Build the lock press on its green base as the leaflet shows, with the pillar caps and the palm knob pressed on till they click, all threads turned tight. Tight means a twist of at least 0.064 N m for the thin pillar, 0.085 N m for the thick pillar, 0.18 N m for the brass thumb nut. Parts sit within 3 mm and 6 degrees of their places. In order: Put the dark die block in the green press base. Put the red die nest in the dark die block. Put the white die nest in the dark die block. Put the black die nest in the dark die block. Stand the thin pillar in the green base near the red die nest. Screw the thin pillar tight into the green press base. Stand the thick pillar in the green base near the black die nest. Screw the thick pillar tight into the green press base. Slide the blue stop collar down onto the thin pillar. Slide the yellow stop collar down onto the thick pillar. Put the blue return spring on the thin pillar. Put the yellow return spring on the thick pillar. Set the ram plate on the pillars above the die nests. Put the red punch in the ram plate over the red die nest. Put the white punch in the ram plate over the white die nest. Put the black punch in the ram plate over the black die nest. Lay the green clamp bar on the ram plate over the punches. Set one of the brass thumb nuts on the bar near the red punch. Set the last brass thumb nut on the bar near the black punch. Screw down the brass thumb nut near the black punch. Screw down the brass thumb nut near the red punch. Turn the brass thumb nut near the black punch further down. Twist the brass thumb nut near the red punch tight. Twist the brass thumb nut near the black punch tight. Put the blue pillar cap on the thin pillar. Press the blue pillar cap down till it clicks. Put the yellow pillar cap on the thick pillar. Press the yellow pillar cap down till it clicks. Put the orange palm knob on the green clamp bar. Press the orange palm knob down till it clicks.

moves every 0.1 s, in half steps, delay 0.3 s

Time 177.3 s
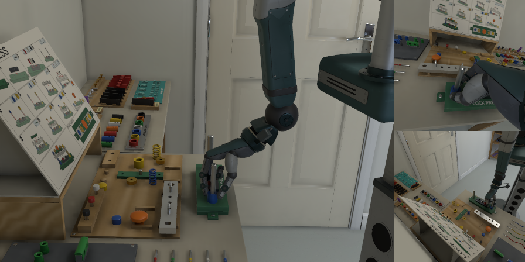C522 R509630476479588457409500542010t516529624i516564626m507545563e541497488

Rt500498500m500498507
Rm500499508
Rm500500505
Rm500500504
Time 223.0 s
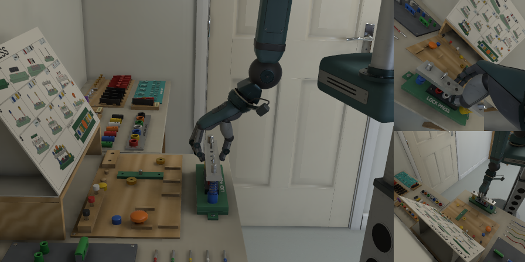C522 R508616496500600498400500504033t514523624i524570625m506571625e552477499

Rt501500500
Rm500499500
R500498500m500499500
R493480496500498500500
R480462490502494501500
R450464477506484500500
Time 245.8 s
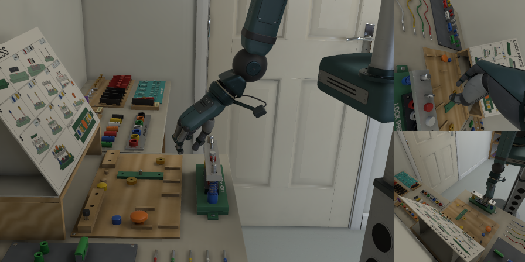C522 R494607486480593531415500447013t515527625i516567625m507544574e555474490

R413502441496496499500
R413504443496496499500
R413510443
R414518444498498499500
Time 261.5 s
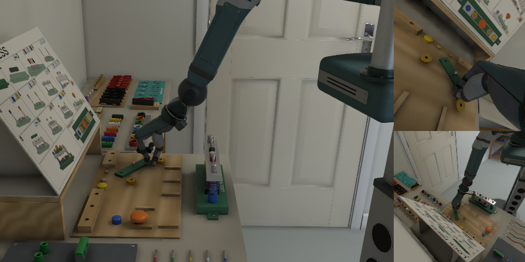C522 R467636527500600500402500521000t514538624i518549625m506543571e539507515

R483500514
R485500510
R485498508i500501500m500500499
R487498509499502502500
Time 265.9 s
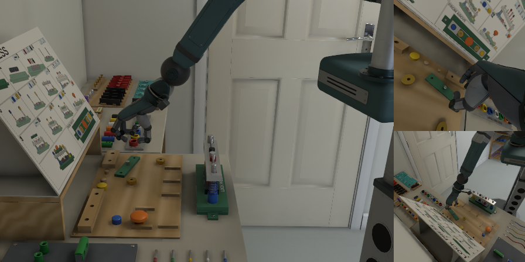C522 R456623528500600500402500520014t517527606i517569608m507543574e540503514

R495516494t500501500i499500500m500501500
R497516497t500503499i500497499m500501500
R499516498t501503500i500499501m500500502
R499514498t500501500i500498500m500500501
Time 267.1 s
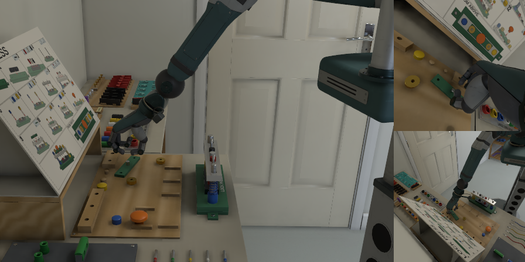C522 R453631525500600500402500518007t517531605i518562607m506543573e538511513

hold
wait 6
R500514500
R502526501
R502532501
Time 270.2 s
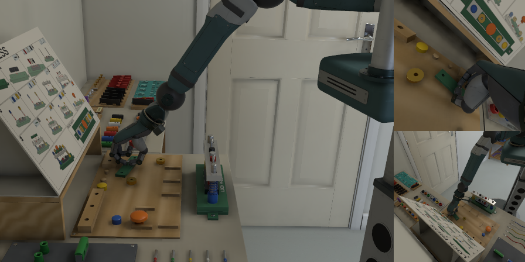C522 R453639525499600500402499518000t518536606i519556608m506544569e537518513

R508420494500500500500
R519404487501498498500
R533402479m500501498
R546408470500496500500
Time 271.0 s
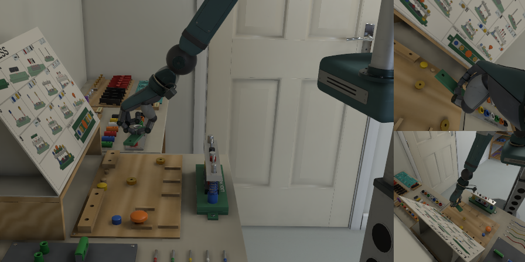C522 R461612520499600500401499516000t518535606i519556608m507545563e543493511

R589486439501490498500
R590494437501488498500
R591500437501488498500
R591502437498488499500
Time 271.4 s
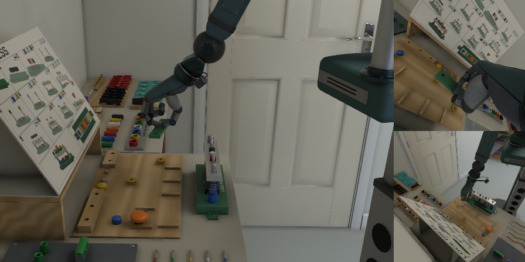C522 R478604509499600500401499510000t518535606i519556608m507545563e552477506

R590504437498488499500
R587504438501486498500
R574508447501486498500
R556510460500490500500
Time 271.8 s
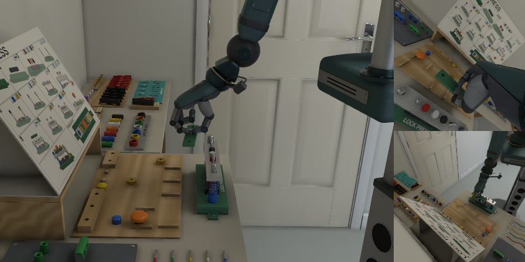C522 R497604496499600500400499501000t518535606i519556608m507545563e558470500

R532508476
R512504489499498498500
hold
hold
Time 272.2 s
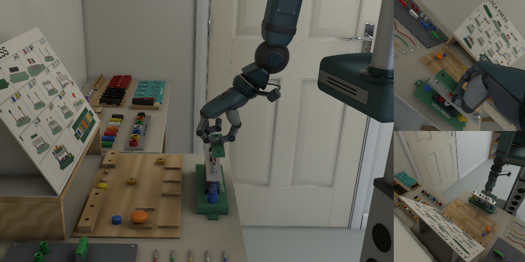C522 R510605487499600500400499493000t518535606i519556608m507545563e560467494

R500498500
hold
hold
hold
hold
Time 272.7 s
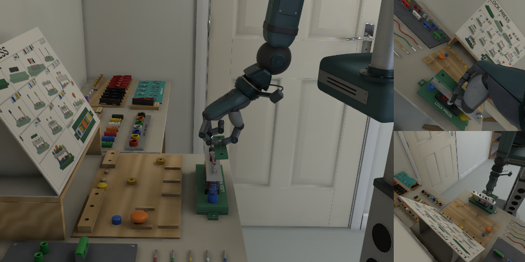C522 R512606486500600500400500493000t518535606i519556608m507545563e560467493

B504500500
B515500500
B526500500
B528500500
B518500500
hold
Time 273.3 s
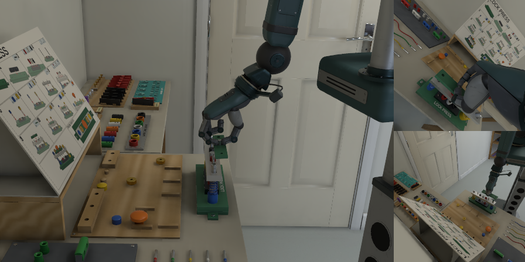C522 R511605488500600500400500493000t518535606i519556608m507545563e560467496

hold
hold
hold
hold
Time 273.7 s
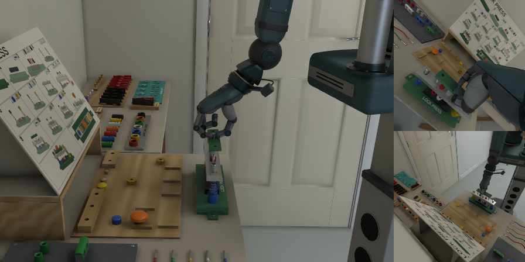C522 R509606496500600500400500493000t518535606i519556608m507545563e557467503

Rt500506498i501493496
hold
hold
R498504506500502506500
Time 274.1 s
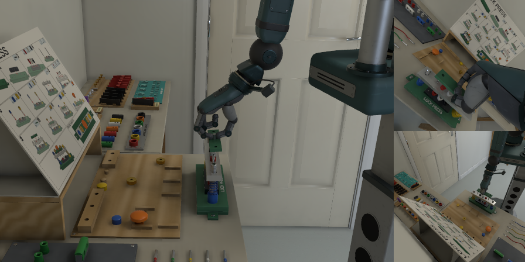C522 R509606496500600500400500493000t518535606i519556608m507545563e557467503

R495508509500502513500
R498506508499502510500
hold
hold
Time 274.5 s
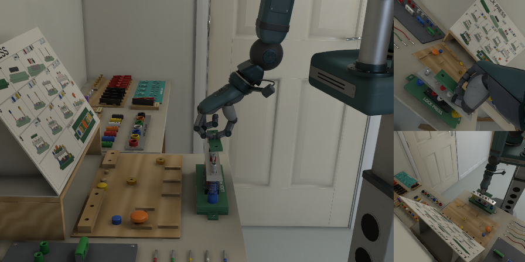C522 R509606496498600500400498493000t517535606i519556608m507545563e557468503

hold
hold
hold
hold
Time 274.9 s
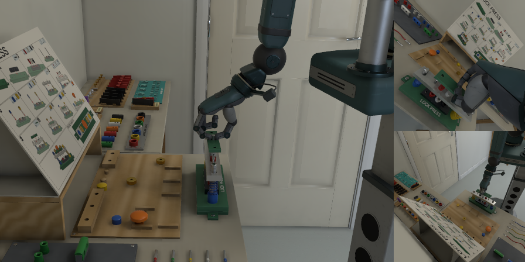C522 R508607497494600500400494494000t517535606i519555608m507545563e555469504

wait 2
R499506502498502501500
R501512502497506503500
R501516502497504503500
R500516500
hold
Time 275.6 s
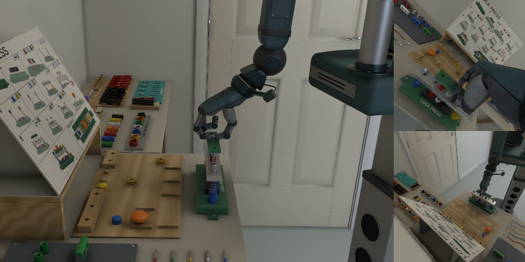C522 R508608497493600499400493495000t517535606i519555608m507545563e555470504

hold
hold
R500506500
R500512500
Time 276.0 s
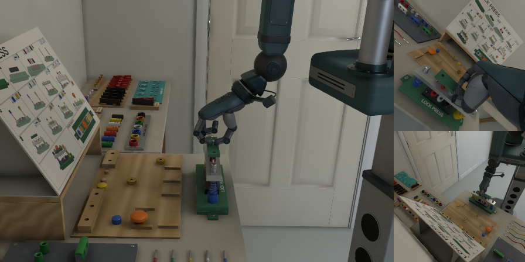C522 R508610497492600498400492496000t517535606i519555608m507545563e552473504

R500510500
R501504498
hold
R502500499
R502502501
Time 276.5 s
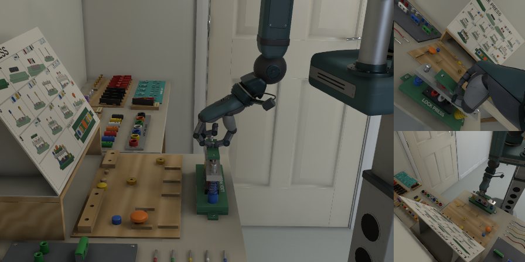C522 R508612497492600498400492496000t517535606i519555608m507545563e551474504

R501502502
R501502502
R499502502
hold
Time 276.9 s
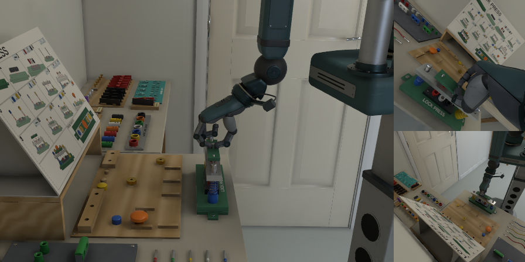C522 R508612497492600498400492496000t517535606i519556608m507545563e551475504

R498502499
R500504500
hold
R502502501
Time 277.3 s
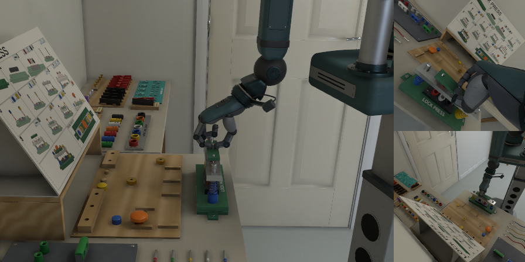C522 R508613497492600498400492496000t517535606i519555608m507545563e550475504

hold
hold
Rt501503499i501496498
Rt499500500i500499500
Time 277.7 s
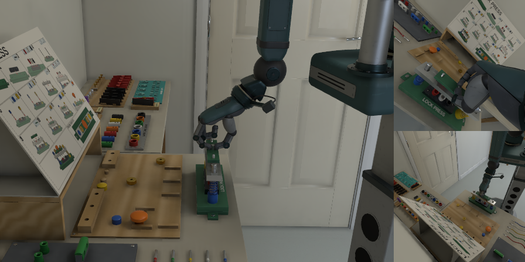C522 R508613497492600498400492496000t518535606i519556608m507545563e550475504

Rt500498500i500502500
R501502498t500495502i500504500
Rt500494501i499507499m500499503
Rt500494501i499507499m500500506
Rt500494501i499507500m500498507
Rt500496500m500500506
Rt501499500m500500506
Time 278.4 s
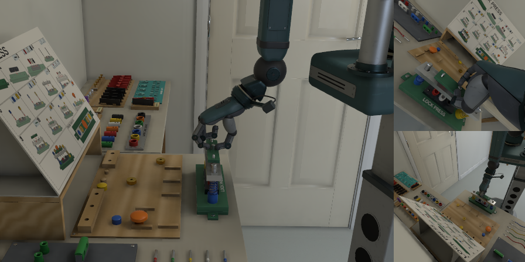C522 R508613497492600498400492496006t517531606i518561607m507544564e550475504

Rt500503499i500497499m500501503
Rt501507498i501493498m500500499
Rt500508498i501492497m500500497
Rt501506498m500500497
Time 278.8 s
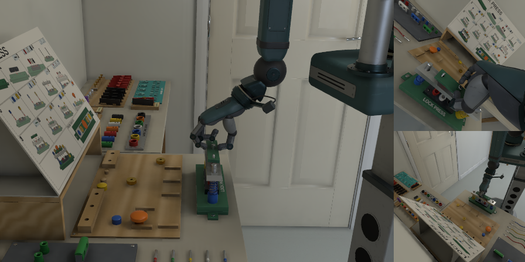C522 R508613497492600498400492496012t517528606i517566608m507543573e550476504

R500490500t500502499i500498499
R500474500t500498501i500502501m500500501
R491458502t499494502i499505502m500499503
R478446504t500494502i499506502
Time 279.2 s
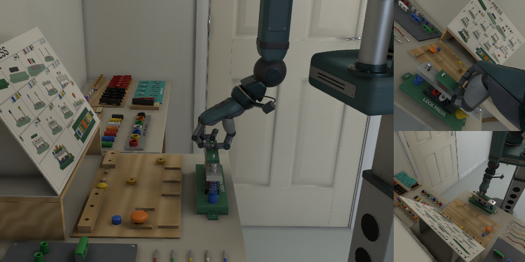C522 R508613497492600498400492496001t518535604i519559605m507544570e550476504

R468458503501502498500i499505502m500500502
R466488502t500498501m500501502
R472508502
hold
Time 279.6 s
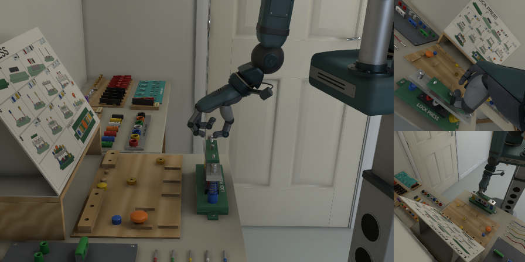C522 R505604498492600498400492497008t518530606i518564607m507543573e555469504

hold
R502498501500500500500
hold
hold
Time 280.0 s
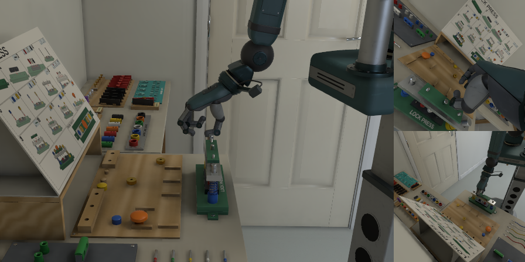C522 R501605498493600498400493497010t518529606i517565608m507544574e555469504

Rt500499501i500501502
Rt500493509i498509511
Rt501478517i497524517
Rt501467516i498532514
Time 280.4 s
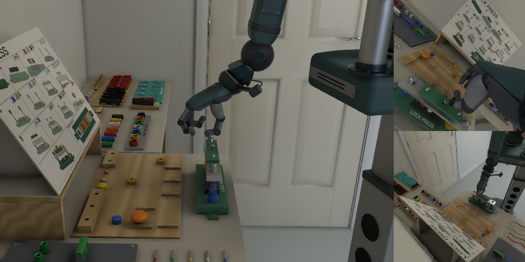C522 R501605498493600498400493497011t518529606i517565608m507544574e556469505

Rt499467508i500526505
Rt497479500i501516498
Rt497490498
hold
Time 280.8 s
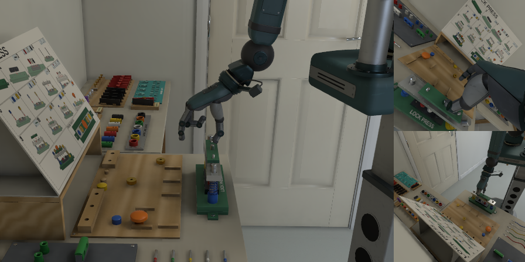C522 R501605498493600498400493497051t519503625i514595626m507544574e556469505

hold
hold
R489490501t500512501i500490500
R477480501
R457478504501500498500t500515501i500490500
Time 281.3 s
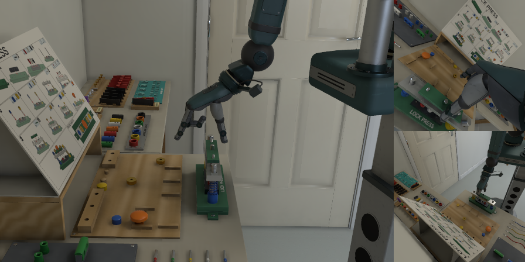C522 R501605498493600498400493497069t515488623i515601625m507544574e556469505

R440484507501502496500t500512500i500491499
R427490508501502496500t500513500i500489500
R423494507501502496500t500513500i500489500
R423498507t500511500i500488500
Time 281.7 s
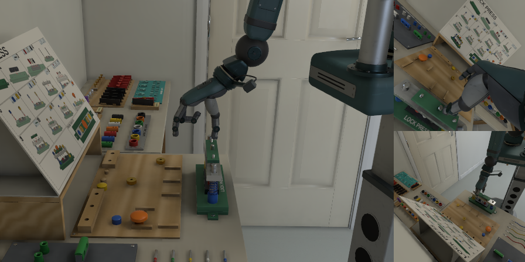C522 R496602498494600499400494497052t515500624i515591626m507544574e557468505

R425504507501500498500t500510500i500495500
R427516508501500496500t500507500i500495500
R431526507t500502500i500496500
R440540507501500498500t500502500
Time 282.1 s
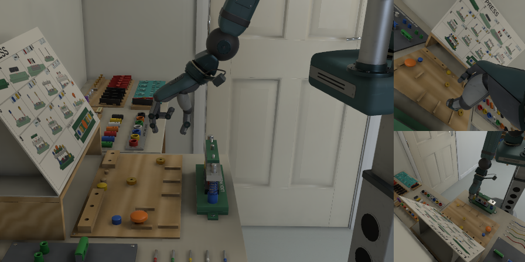C522 R480600500497600499400497498031t515515624i515578626m507544574e553472506

R450554506t500503499i500496499
R463564504500500500500t500500499i500499500
R472570502t500501500
R482570503
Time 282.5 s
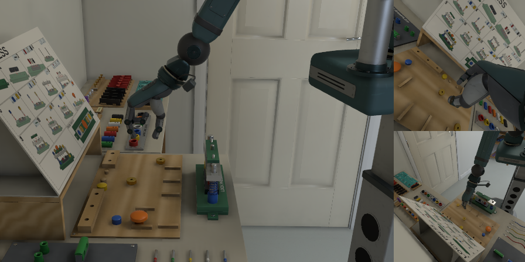C522 R465606501500600500400500498022t515521625i515572625m507544574e546481506

R489568503
R496558501500500500500
R498542499
R500520500
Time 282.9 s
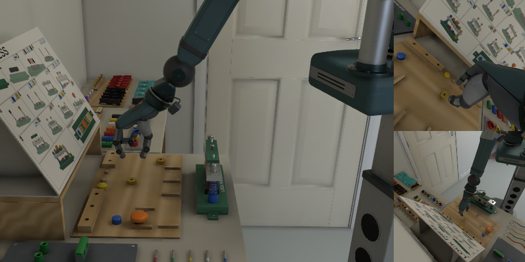C522 R459620502500600500400500499020t515522624i515571625m507544574e538495506

R502506501
hold
hold
hold
